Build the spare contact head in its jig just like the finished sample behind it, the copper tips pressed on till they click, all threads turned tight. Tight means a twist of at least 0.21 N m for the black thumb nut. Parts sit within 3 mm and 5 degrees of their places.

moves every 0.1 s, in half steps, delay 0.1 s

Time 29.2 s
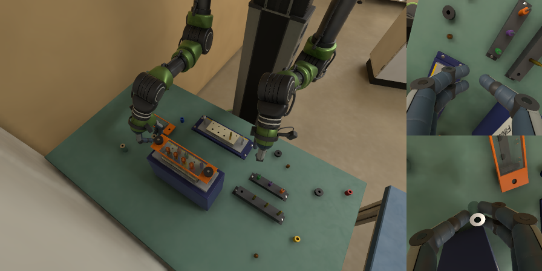C558 R449670355508599507574490566010t500487644i512513646m488514646e491626442 L543656330503600505483505402013t500516646i512485647m488486646e594631408

R628472541502494498500 L591500392494462503500
R631474537502494498500 L587506395492462501500
R631472531502494498500 L572518414494468501500
R634472527500494498500 L553526438494476499500
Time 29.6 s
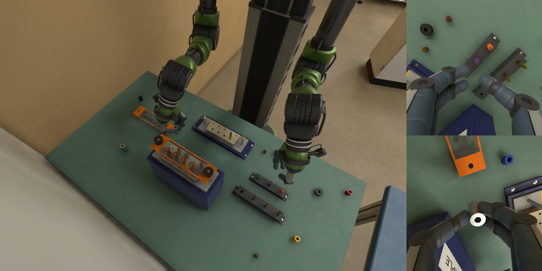C558 R470665362507599507572490569009t500487644i512513646m488514646e499629451 L557655312500600502504502400013t500516646i512485647m488486646e591631401

R632470521500492500500 L530522465496486500500
R633470513500492498500 L514514485
R632470505500492498500 L504504496
R631468497500492498500
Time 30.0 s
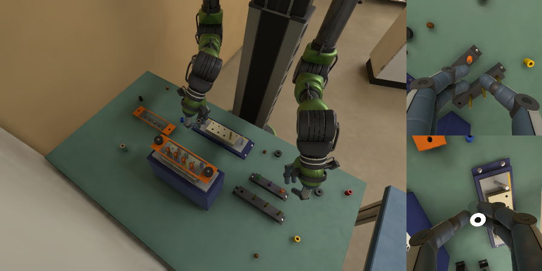C558 R492660365507600507569490572009t500487644i512513646m488514646e503630456 L564659303500600501515501401013t500516646i512485647m488486646e590630397

R631466485500492498500
R630464475500492498500
R625468462502492498500
R616476453500492500500
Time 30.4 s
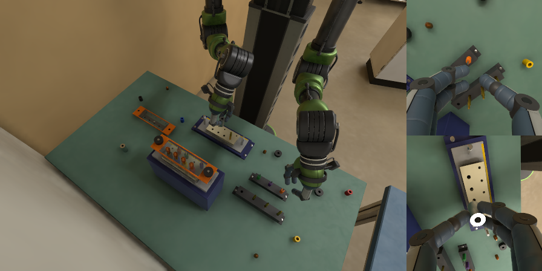C558 R514655363507599508566490575009t500487644i512513646m488514646e507629451 L564659303500600500515500401013t500516646i512485647m488486646e590630397

R594492456500492500500
R566508465
R537512480
hold
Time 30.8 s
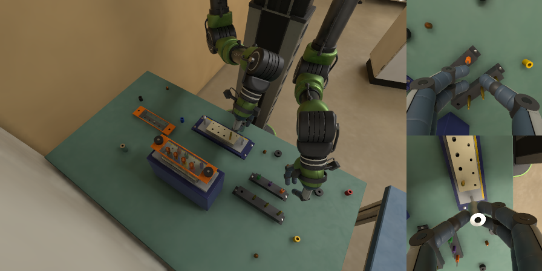C558 R531653355506599509563490577009t500487644i512513646m488514646e513626441 L564659303500600500515500401013t500516646i512485647m488486646e590631397

R504502498
hold
hold
hold
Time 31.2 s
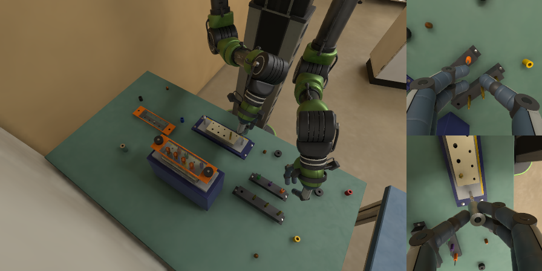C558 R533655354506599508562489578009t500487644i512513646m488514646e514626440 L564659303500600500515500401013t500516646i512485647m488486646e590631397

hold
hold
R498500504
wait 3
R498506504501500494500
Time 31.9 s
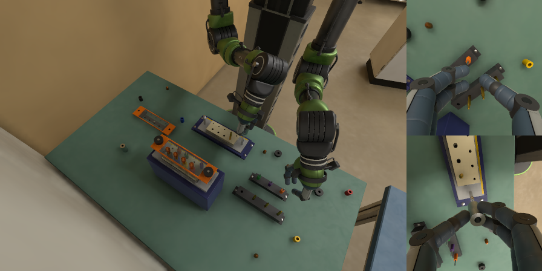C558 R532655354506599508562489578009t500487644i512513646m488514646e514626440 L564659303500600500515500401013t500516646i512485647m488486646e590631397

R496514504501500490500
R496520504
R498524504
R500526502
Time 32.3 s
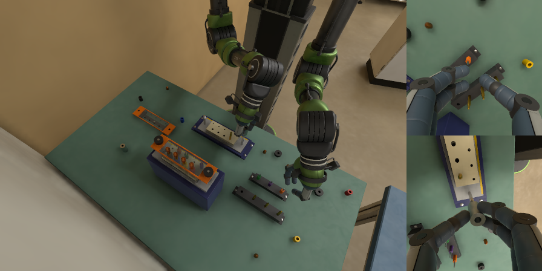C558 R532657354510599509562486577009t500487644i512513646m488514646e513626441 L564659303500600500515500401013t500516646i512485647m488486646e590631397

R500526502t500509497m500489496
R500524502
R500518504
R500510504
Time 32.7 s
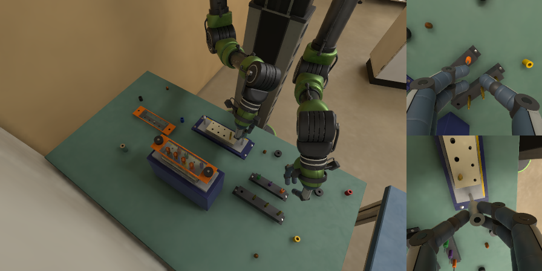C558 R532662354511599509562486578010t500486644i512512646m488513646e512626442 L564659303500600500515500401013t500516646i512485647m488486646e590631397

hold
hold
hold
R500512502
R500526502
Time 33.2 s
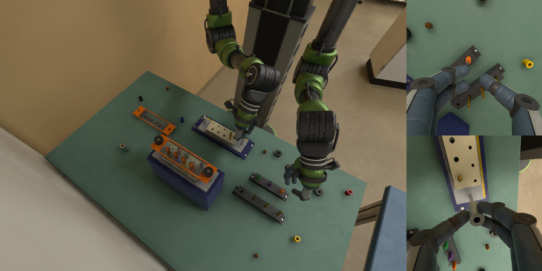C558 R532663354511599509562486578010t500486645i512512646m488513646e512627443 L564659303500600500515500401013t500516646i512485647m488486646e590631397

R500538504
R498542504
R498546504
R500544502
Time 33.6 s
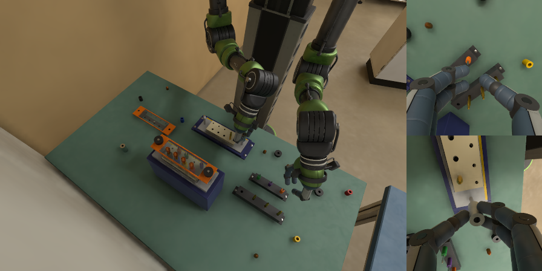C558 R532668354511599509562486578010t500486645i512512646m488513646e512627444 L564659303500600500515500401013t500516646i512485647m488486646e590631397

R500542502
R500536502
R500524504
hold
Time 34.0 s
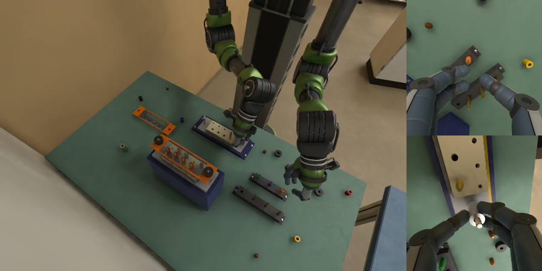C558 R532675354511599509562486578010t500486645i512512646m488513646e512627445 L564659303500600500515500401013t500516646i512485647m488486646e590631397

hold
hold
hold
Rt500505498i500497499m500495498
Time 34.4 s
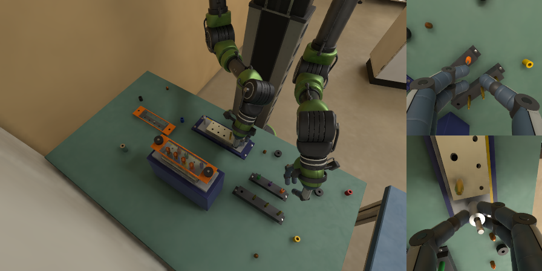C558 R532677354511599509562486578010t500486645i512512646m488513646e512627445 L564659303500600500515500401013t500516646i512485647m488486646e590630397

R500498502t500501500i500499500m500499500 L498496502
Rt500498500i500502500m500501500 L490482501500504500500
R500494502t500497500i500503500m500503500 L476472499502508498500
R498474502t500496500i500504500m500504500 L446480496504518498500
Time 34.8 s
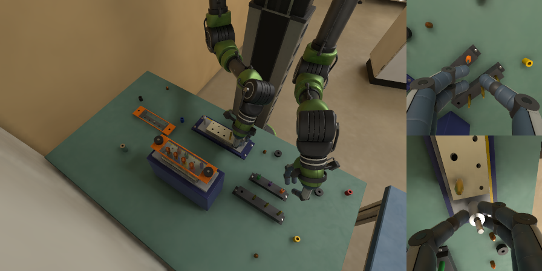C558 R532677354511599509562486578014t500484645i512514646m488515646e512627445 L563657303500600500513500401013t500516646i512485647m488486646e590630396

R496446504t500493500i500508500m500507500 L418500493506526497500
R485414508500502500500 L399526488509530495500
R470396517500504500500 L393542488509532495500
R438406527500506500500 L398556490509532495500
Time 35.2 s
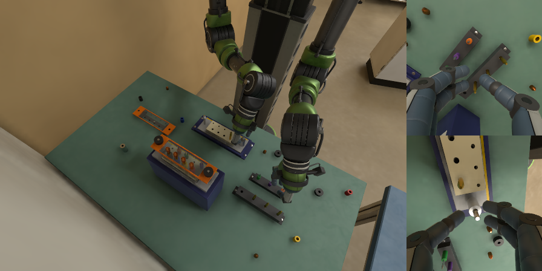C558 R531668354511599509562487577026t500478645i512521646m488521646e512627445 L551659301503600504500504400013t500516646i512485647m488486646e586629391

R409430536500508500500 L412564494507528495500
R387464541500510502500 L438562497504520496500
R375490538500510502500 L464556500502512498500
R369508533502510502500 L484550500
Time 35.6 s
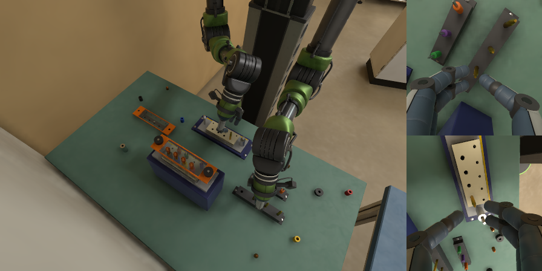C558 R516657360511599508566487574028t500477645i512522646m488522646e508628448 L537669300507599508486509401013t500516646i512485647m488486646e581627386

R366516525502510502500 L494542501
R365520519500510502500 L500528502
R364520512500510502500
R362520506500508502500
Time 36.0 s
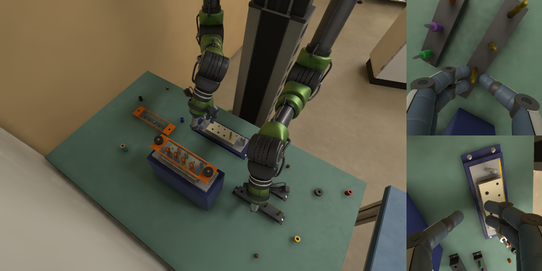C558 R494660363511599508570487570028t500477645i512522646m488522646e503630453 L536676300507599508484509402013t500516646i512485647m488486646e580627386

R363520502500508504500
R364518496500508504500 L500500502
R364518490500508504500
R363516486500508502500
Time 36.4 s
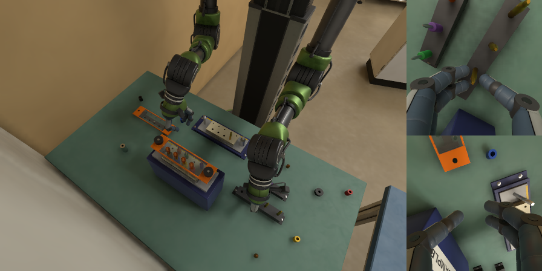C558 R471663363511599507573487567028t500477645i512522646m488522646e499629452 L536676300507599508484509402013t500516646i512485647m488486646e580627386

R363516482500508502500
R364516478500508502500
R366516476500508504500
R366516473500508504500
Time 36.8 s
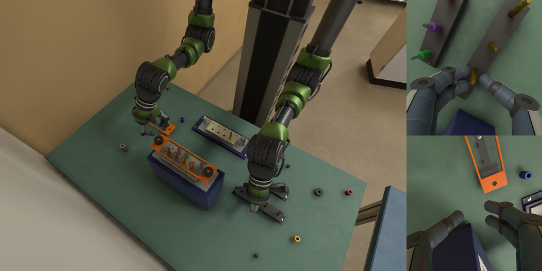C558 R449666360511599507576487563028t500477645i512522646m488522646e492627445 L536676300507599508484509402013t500516646i512485647m488486646e580627386

R368518471498508504500
R371522467498508502500
R379528468498508502500
R401532472500506502500
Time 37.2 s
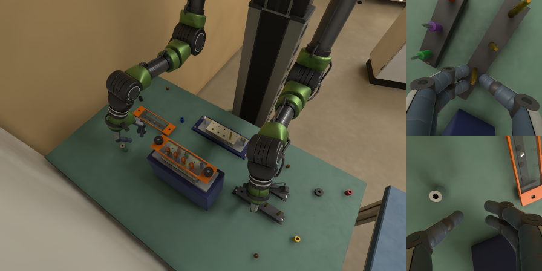C558 R427670355510599507579488560028t500477645i512522646m488522646e482622436 L536676300507599508484509402013t500516646i512485647m488486646e581627386

R428534480
R459526487
hold
hold
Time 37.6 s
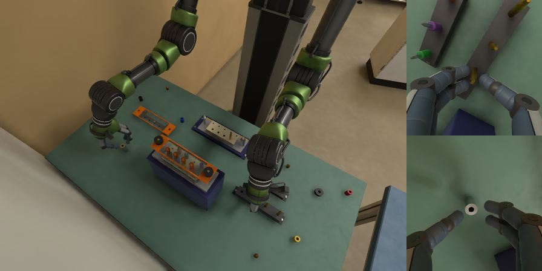C558 R415675351510599507580488558028t500477645i512522646m488522646e474616429 L536676300507599508484509402013t500516646i512485647m488486646e581627386

hold
hold
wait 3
R504498500
hold
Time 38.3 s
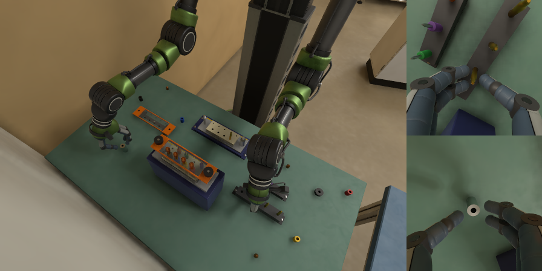C558 R414676351510599506581488558028t500477645i512522646m488522646e473616429 L536676300507599508484509402013t500516646i512485647m488486646e581627386

hold
hold
hold
Lt500495500i500506500m500504501
L500500502500502502500
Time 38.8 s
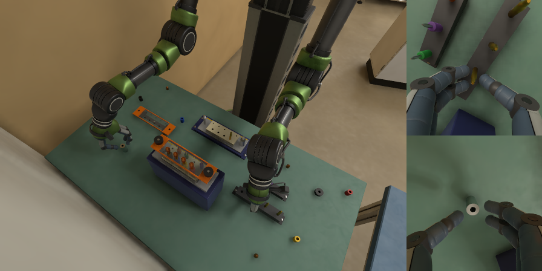C558 R415675351510599506581488558028t500477645i512522646m488522646e474616429 L536676300507599508484509402013t500516646i512485647m488486646e581627386

Lt500495500i500506500m500505500
Lt500495500i500506500m500506500
Lt500495500i500506500m500506500
Lt500499499i500502499m500501499
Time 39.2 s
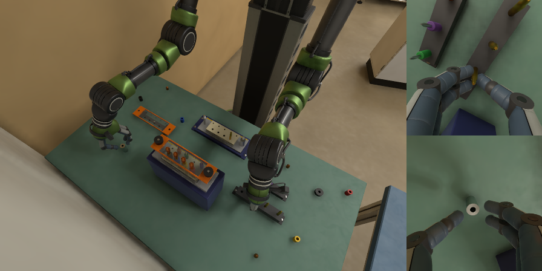C558 R415675351510599506581488558028t500477645i512522646m488522646e474616429 L536676300506600508483509402002t500510646i512491648m488492647e581627386

Lt500496497i500505497m500502498
Lt500494497i500506496m500502498
hold
Lt500495498
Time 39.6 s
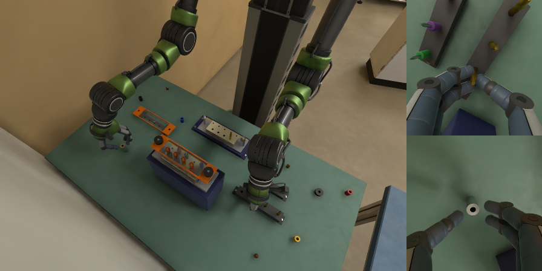C558 R415676351510599506581488558028t500477645i512522646m488522646e474616429 L536677300506600508483509402000t500509645i512491647m488495645e581627386

Li500507498
hold
L502486502
L502462502
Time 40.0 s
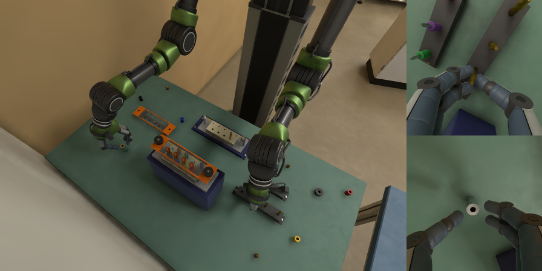C558 R415675351510599506581488558028t500477645i512522646m488522646e474616429 L536676300506600508483509402000t500508645i512491647m488495645e581627386

L502434502
L502410502
L496406516500502500500
L487416543500506500500
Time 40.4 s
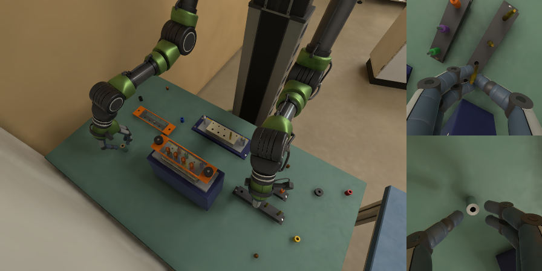C558 R415675351510599506581488558028t500477645i512522646m488522646e474616429 L536664300506600507483508402000t500508645i512491647m488495645e580627385

L475434574500512498500
L466450601500516498500
L460462618500518498500
L457470626502520500500
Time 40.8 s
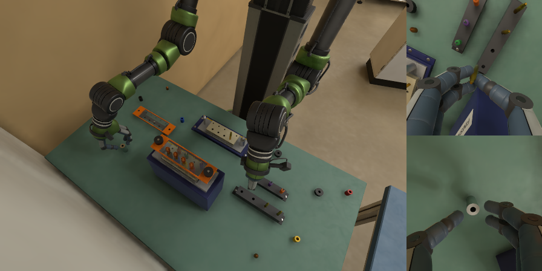C558 R415675351510599506581488558028t500477645i512522646m488522646e474616429 L532655312507600506477508403000t500508645i512491647m488495645e580628389

L457474628502520500500t500497499i500508496
L457478628502520500500
L455480630502520500500
L455482630502520500500
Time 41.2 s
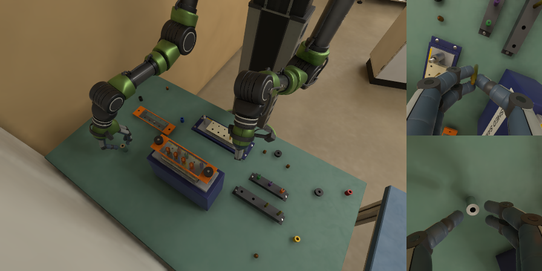C558 R415675351510599506581488558028t500477645i512522646m488522646e474616429 L524651333508600505466508406000t500508645i512491647m488495645e584630398

L455490630502520500500
L457508628502520500500
L463536614502518500500
L472570589502516500500
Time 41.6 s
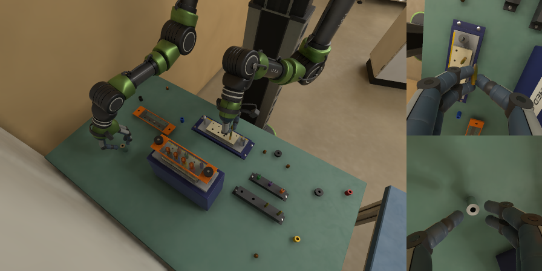C558 R415675351510599506581488558028t500477645i512522646m488522646e473616429 L517650354509600504455508411000t500509645i512491647m488495645e587631405

L483588560
L492588531
L498566514
L500538504500502502500
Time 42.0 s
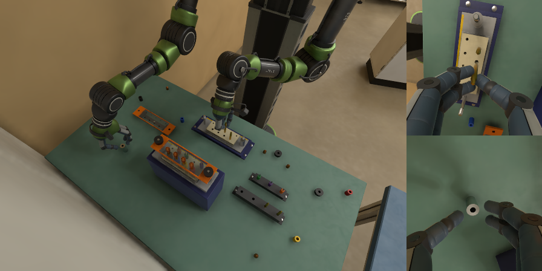C558 R415675351510599506581488558028t500477645i512522646m488522646e473616428 L514664363510599505450509414000t500509645i512491647m488495645e593631408

hold
L502504502
hold
hold
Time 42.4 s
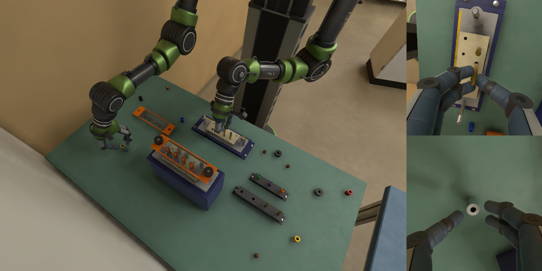C558 R415675351510599506581488558028t500477645i512522646m488522646e473616429 L514667363509600504450508414000t500509645i512491647m488495645e595631409

R500500502500502502500 L504504500500500502500
R498502502 L504508500500500504500
R498512502 L504512500
R498522500 L504512500
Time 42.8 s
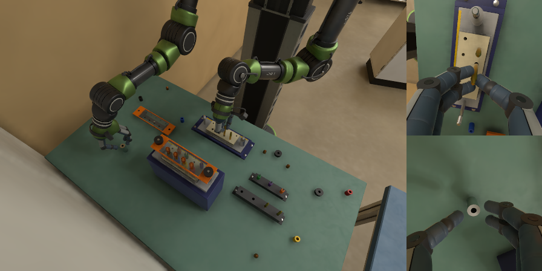C558 R414676351509599506581489557028t500477645i512522646m488522646e474616429 L514668363508600504450508414000t500509645i512491647m488495645e596631410

R500528500
R502530502
R502522502
hold
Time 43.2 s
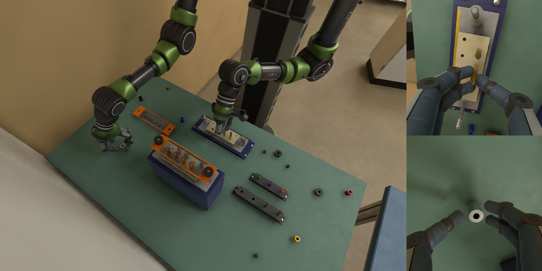C558 R414681351509599506581489557028t500477645i512522646m488522646e473615428 L514669363507600504450507414000t500509645i512491647m488495645e596631410

hold
hold
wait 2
L500506502
L500512502
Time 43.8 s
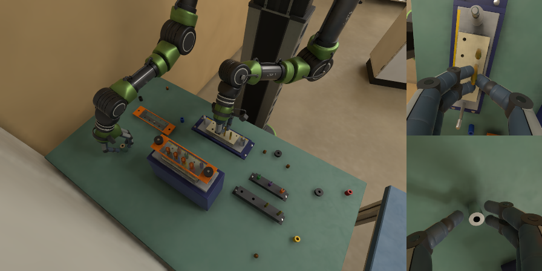C558 R414682351509599506581489557028t500477645i512522646m488522646e473615428 L514669363507600504450507414000t500509645i512491647m488495645e597631410

L502516502
L502514502
L502510500
hold
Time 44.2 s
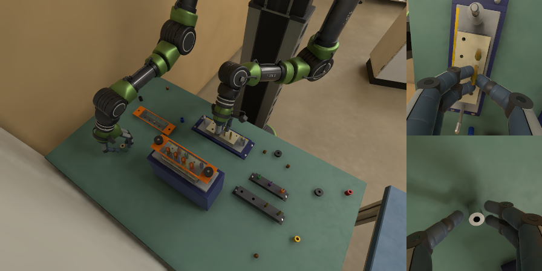C558 R414682351509599506581489557028t500477645i512522646m488522646e473615428 L514672363507600504450507414000t500509645i512491647m488495645e597631410

hold
hold
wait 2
Rt500503500i500497500m500496500 L502498502t500497499i500505498
R502500500i500496500m500495500 L502496502t500499500i500502500
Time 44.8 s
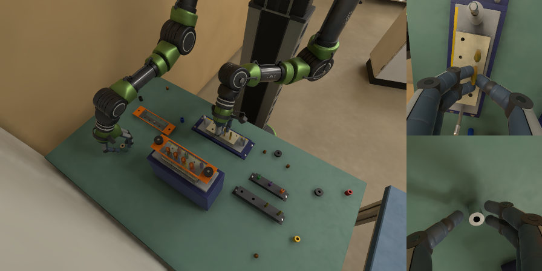C558 R414682351509599506581489557028t500477645i512522646m488522646e473615428 L514672363507600504450507414000t500509645i512491647m488495645e597631410

Rt500504500 Lt500501500i500499500m500499500
Rt500503500i500496500m500495500 L502494502t500502500i500498500m500497500
Rt500503500i500496500m500495500 L502474502t500503499i500497499m500496500
Rt500503500m500495500 L502450498t500504499i500496499m500495500
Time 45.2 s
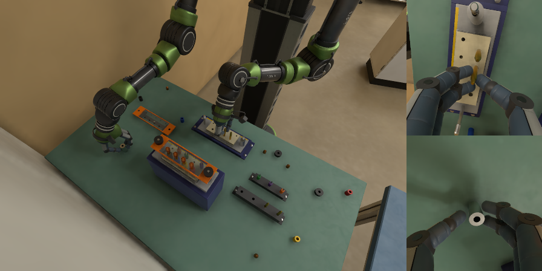C558 R414682351509599506581489557020t500481645i512518646m488517646e473615428 L514672363507600504450507414001t500510645i512489647m488495645e597631410

Rt500503501i500496501m500495500 L511430477500494500500t500505500i500496500m500494501
R502494502t500503501i500496501m500495500 L524426452500490500500i500497500m500494501
R506472503t500504500i500496500m500495500 L537442422500484498500m500495501
R515448506500498500500t500500499m500500499 L548466399500480498500m500497501
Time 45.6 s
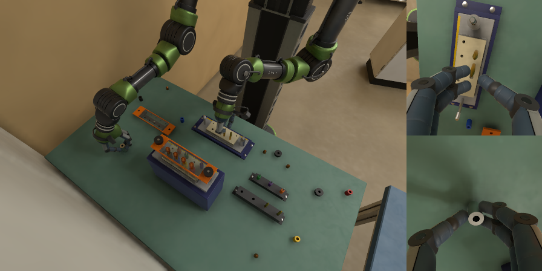C558 R414682351509599506581489557012t500484646i512514647m488512647e473615428 L515663360507600504452507413011t500515645i512486647m488488645e595631409

R547430515500494500500t500505498i500496498m500496498 L556490384500478498500
R581426529500490500500t500510496i500493497m500493497 L561504376500478500500
R610434541500488500500t500514494i500490496m500490496 L561512374498478500500
R625442547500488500500 L563514374498476498500
